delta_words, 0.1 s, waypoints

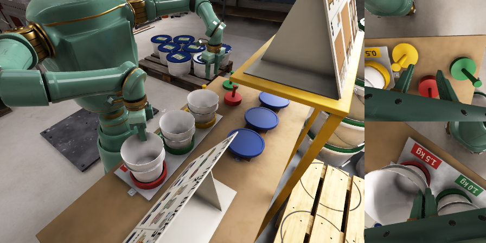R -150 477 444, 2 99 -13, -15 13 98, 3. L 129 486 865, 0 100 1, 78 0 62, 46. Base. Camera 1432, -3 68 73, 100 4 0

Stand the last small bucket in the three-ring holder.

R down 19 tipaway 0 close 3 L away 1 B500500500
